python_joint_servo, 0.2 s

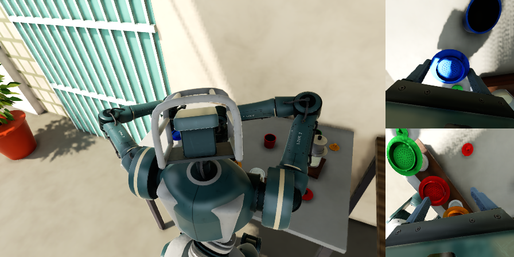R joints 115 12 -98 115 -75 72 44, 323 47 167, 9 13 -99, 83 -55 0, 97. L joints 107 56 -117 99 -83 76 7, 470 305 68, 1 0 -100, -54 -84 0, 87. Torso joints 325. Base. Camera -374 -168 964, 68 30 -67, 30 -95 -13
right.servo_j([2.002, 0.214, -1.705, 2.005, -1.315, 1.249, 0.770])
right.gripper.move(0.097)
left.servo_j([1.862, 0.980, -2.038, 1.728, -1.446, 1.323, 0.125])
left.gripper.move(0.087)
torso.move(0.325)
base.move(0.000, 0.000, 0.000)

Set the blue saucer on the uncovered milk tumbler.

right.servo_j([2.001, 0.346, -1.732, 1.987, -1.294, 1.294, 0.648])
left.servo_j([1.925, 0.945, -2.019, 1.821, -1.404, 1.372, 0.224])
left.gripper.move(0.082)
torso.move(0.327)
